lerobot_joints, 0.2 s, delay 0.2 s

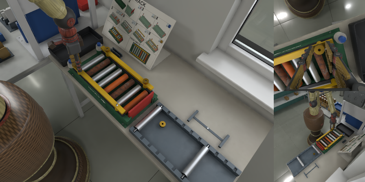R joints 6 3 41 110 1 26 21, 449 -44 918, -1 1 -100, 47 88 0, 35. Torso joints 263. Camera 58 -618 1694, 48 27 -84, 57 -82 6
{"j1.pos": 6.3, "j2.pos": 3.4, "j3.pos": 40.7, "j4.pos": 109.6, "j5.pos": 0.7, "j6.pos": 26.4, "j7.pos": 20.9, "grip.pos": 27, "t1.pos": 262.8}

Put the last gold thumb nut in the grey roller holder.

{"j1.pos": 6.3, "j2.pos": 3.4, "j3.pos": 40.7, "j4.pos": 109.6, "j5.pos": 0.7, "j6.pos": 26.5, "j7.pos": 27.3, "grip.pos": 17, "t1.pos": 262.8}
